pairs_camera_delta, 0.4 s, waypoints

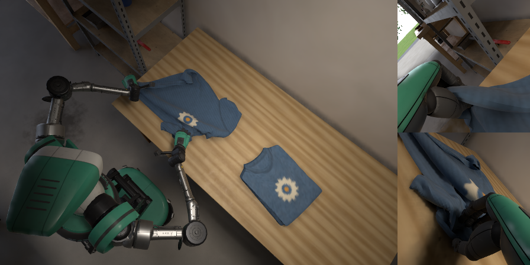R -101 34 1306, 2 5 100, 12 -99 5, 29, tips 15 26 124, 21 70 126, 4 70 126, -13 68 122, -28 70 109. L -376 -281 1390, -11 8 99, 42 91 -3, 0, tips 17 -40 125, 22 -53 126, 4 -47 125, -12 -47 122, -28 -49 109. Base. Camera 2077, 0 -31 -95

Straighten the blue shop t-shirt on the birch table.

R: position x=+0 y=-1 z=+2 rotation rx=-0.3 ry=+0.0 rz=+0.0 grip=-14 thumb thumb_x=+0 thumb_y=+6 thumb_z=+0 index index_x=+0 index_y=-9 index_z=+0 middle middle_x=+0 middle_y=-9 middle_z=+0 ring ring_x=+0 ring_y=-7 ring_z=+0 little little_x=+0 little_y=-7 little_z=+0 | L: position x=+0 y=+0 z=+0 thumb thumb_x=+5 thumb_y=-45 thumb_z=-29 index index_x=-4 index_y=+30 index_z=-16 middle middle_x=+1 middle_y=+11 middle_z=-7 ring ring_x=+0 ring_y=+0 ring_z=+0 | base forward=+0 left=+0 turn_left=+0.0
